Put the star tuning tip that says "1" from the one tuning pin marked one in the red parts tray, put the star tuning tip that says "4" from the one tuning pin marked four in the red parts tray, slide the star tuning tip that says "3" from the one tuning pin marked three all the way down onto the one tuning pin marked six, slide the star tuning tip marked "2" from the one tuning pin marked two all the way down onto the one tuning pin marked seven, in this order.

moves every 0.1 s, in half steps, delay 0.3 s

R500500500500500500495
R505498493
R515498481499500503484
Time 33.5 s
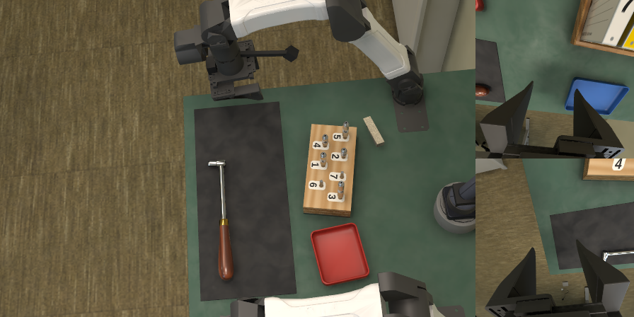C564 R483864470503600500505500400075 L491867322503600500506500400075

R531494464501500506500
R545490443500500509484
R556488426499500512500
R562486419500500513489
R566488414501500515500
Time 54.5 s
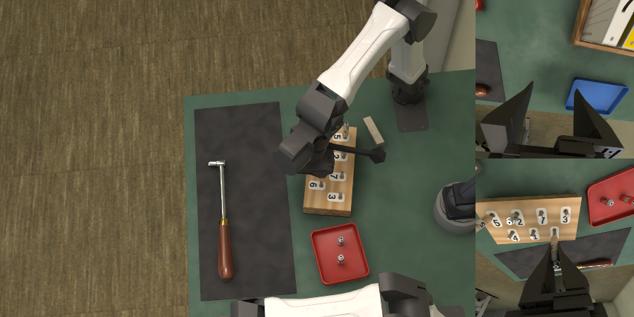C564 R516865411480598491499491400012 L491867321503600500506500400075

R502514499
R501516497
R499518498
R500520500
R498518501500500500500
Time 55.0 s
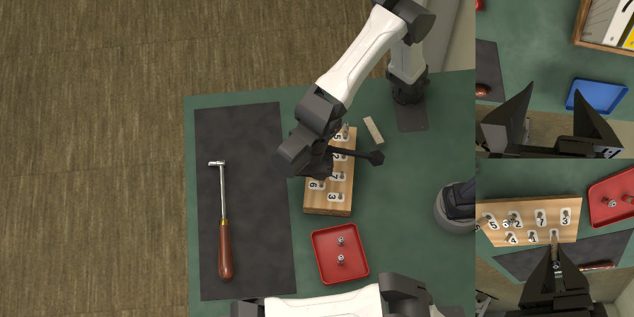C564 R516868411481598491499491400012 L491867322503600500506500400075

R498518501
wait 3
R498510501
R498504501500500500518
hold
R498504501
hold
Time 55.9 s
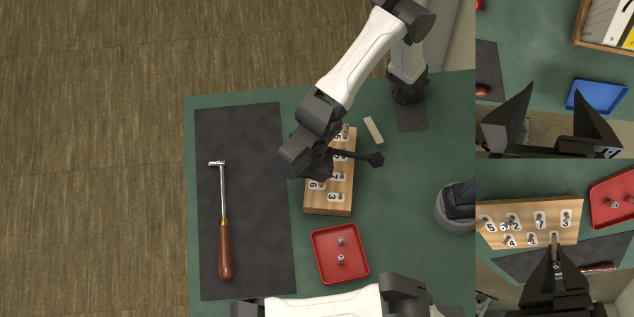C564 R516870411481598491498490401012 L491867322503600500506500400075

R500504500
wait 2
R499484503
R502462504498500501500
R505438506499500503500
R508428512498500505500
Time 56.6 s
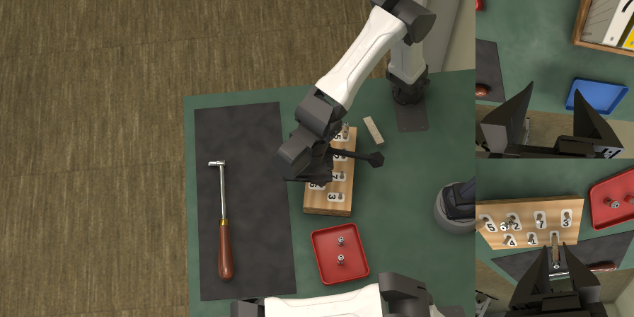C564 R516869411481598491498491400030 L491867322503600500506500400075

R516442523498504505500
R530468536501506506500
R542494550502508508500
R549510556501510511500
R544516550500508509500
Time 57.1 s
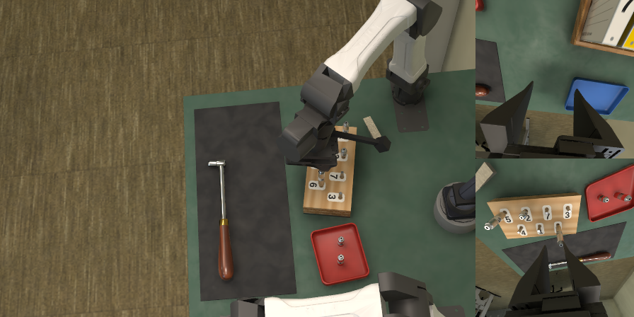C564 R519857415478597491496490401030 L491867321503600500506500400075

R530514536499506507500
R516510523500504504500
R512506514499502503500
hold
R501500502
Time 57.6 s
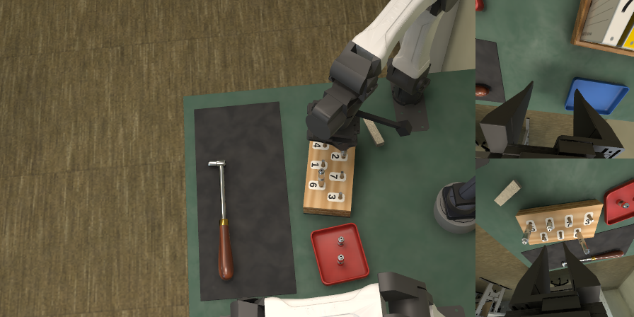C564 R528859426471596494491491401030 L491867322503600500506500400075

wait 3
R497514499
R497530499
R502550499
R502560499501500502500
R498554501
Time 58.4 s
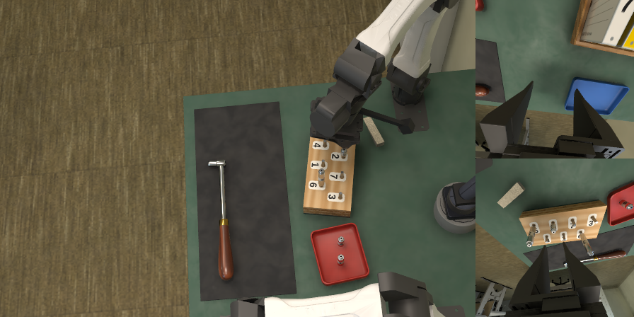C564 R529861427471595493491490401030 L491867322503600500506500400075

R497542499
R497530499
R501522502
R501512502
R499506503502500499500
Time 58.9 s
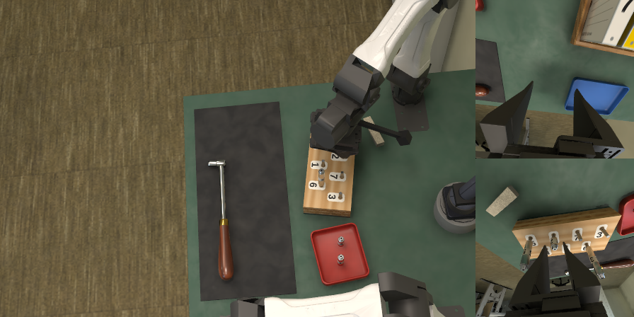C564 R529873427470595493490490401030 L491867322503600500506500400075

hold
R500502500502500499470
hold
hold
hold
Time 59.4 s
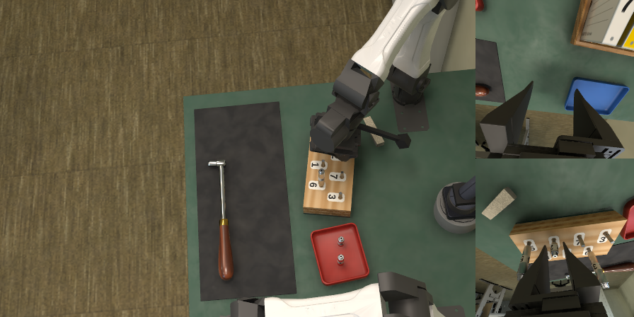C564 R529875427471595494491491401026 L491867322503600500506500400075

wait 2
R497484499498500501500
R495470498
R495462494498496501500
R495464487500492500500
R497474477501484502500
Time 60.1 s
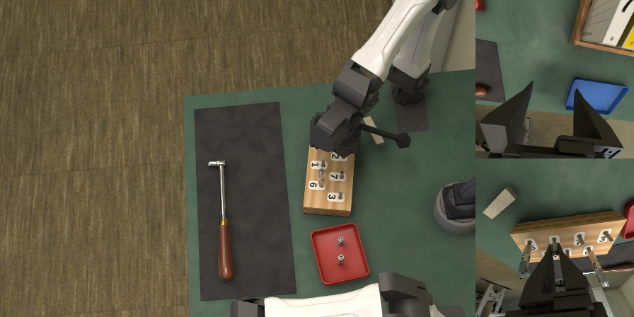C564 R529872427471595494491491401012 L491867322503600500506500400075

R498486470501478502500
R500494464498474501500
R497496463498474501500
R498496465499476503500
R499500471501480502500
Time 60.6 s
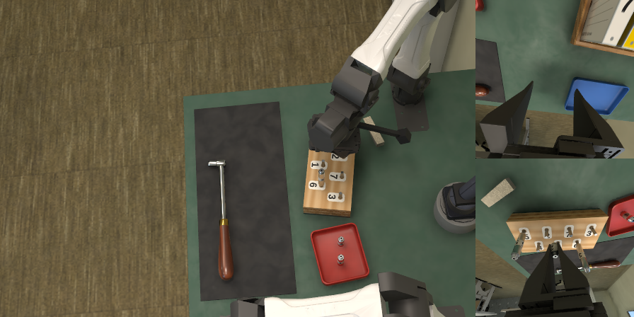C564 R528867421471595490505491401012 L491867322503600500506500400075

R500508478500484500500
R502514486500490500500
R502516490500494500500
R502514495
R499510498
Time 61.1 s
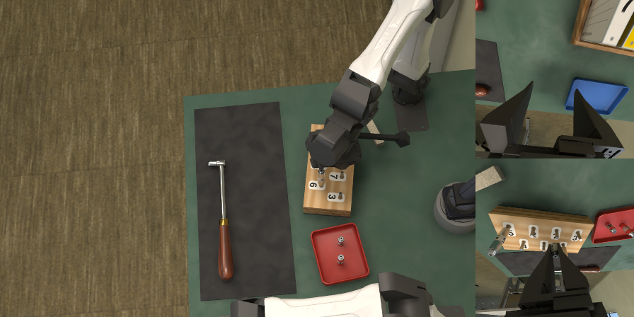C564 R528869415472595486520491402012 L491867322503600500506500400075

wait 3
R502504499
hold
hold
R502506499500500500500
R504508498
R503512501
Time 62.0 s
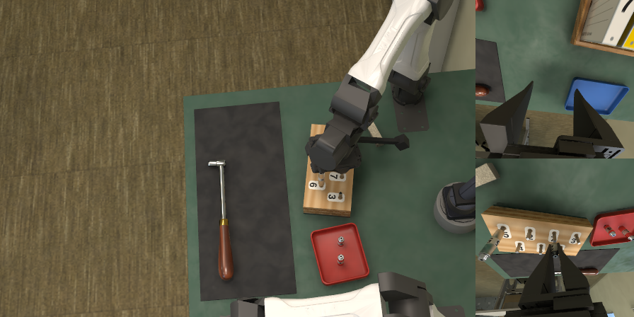C564 R528870415472595486521491403012 L491867322503600500506500400075

R500514500
R500516500
R502516499
R502520499
R498520501
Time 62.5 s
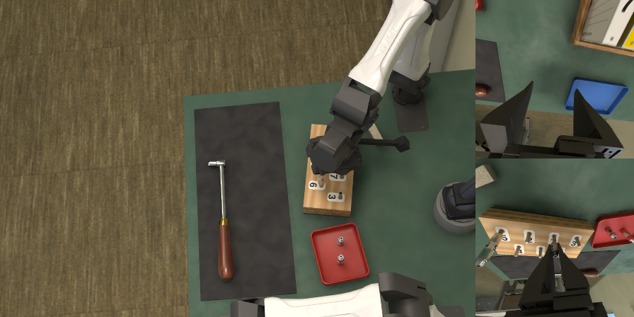C564 R528872415472595485520491403012 L491867321503600500506500400075

R498518501
R499516498
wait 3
R498510501
R498506501500500500518
hold
hold
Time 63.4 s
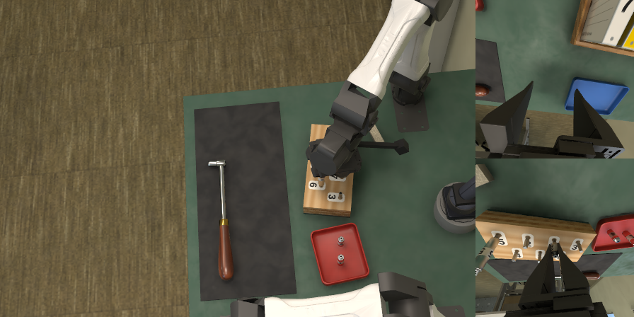C564 R528875415472595485521491403012 L491867322503600500506500400075

hold
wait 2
R498488501
R496470505498500501500
R494450514
R494436528
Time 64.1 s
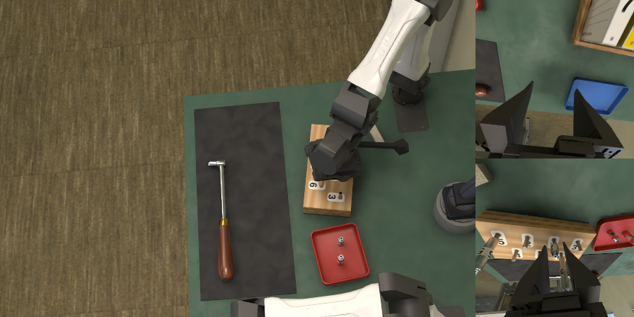C564 R528874415472595485521491403030 L491867322503600500506500400075

R495424543499500503500
R495418552
R496424549
R496436540
R498452530
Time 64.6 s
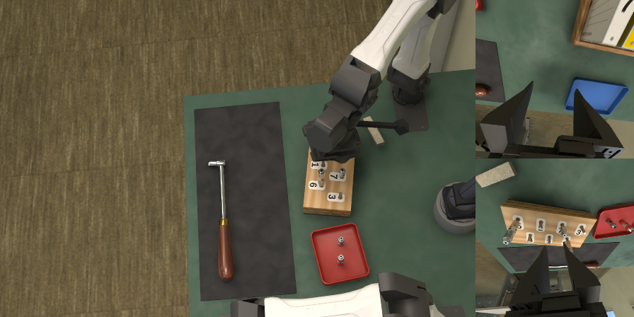C564 R526859423471595485521491403030 L491867322503600500506500400075

R500462522
R500474513499500503500
R500482509
R500490504
R499494503
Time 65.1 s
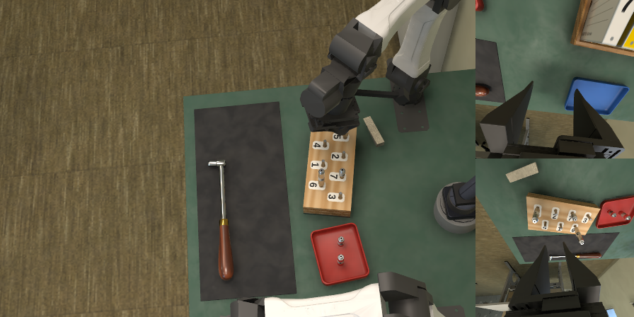C564 R526848430471594485521491403030 L491867322503600500506500400075

hold
hold
hold
hold
hold
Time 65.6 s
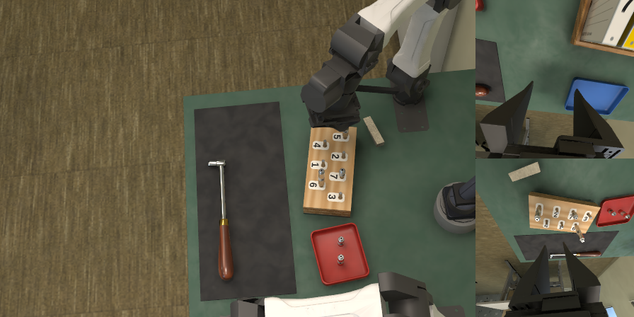C564 R526847431470594485521491403030 L491867322503600500506500400075

hold
hold
hold
hold
hold
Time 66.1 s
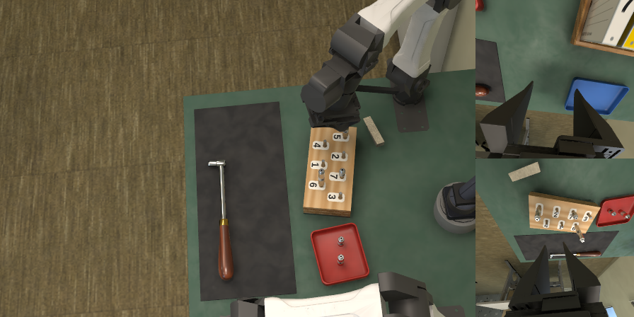C564 R526847431470594485521491403030 L491867322503600500506500400075

done
